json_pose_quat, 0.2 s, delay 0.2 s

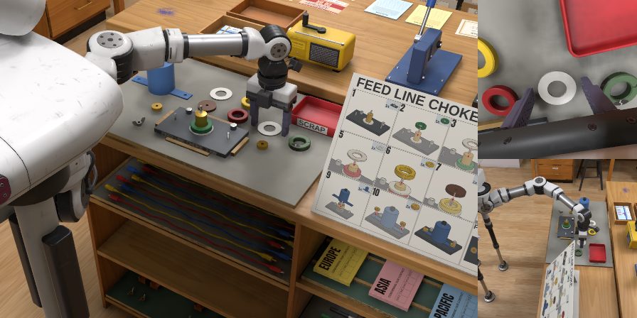R 856 -19 24, 1 0 -100, 11 -99 0, 73. Base. Camera -223 -704 929, 64 46 -62, 59 -80 2
{"arm": {"position": [0.856, -0.019, 0.024], "rotation": [0.002, 0.999, 0.054, 0.003], "gripper": 0.073}, "base": [0.000, 0.000, 0.000]}

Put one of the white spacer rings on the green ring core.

{"arm": {"position": [0.856, -0.019, 0.025], "rotation": [0.001, 0.999, 0.054, 0.003], "gripper": 0.044}}
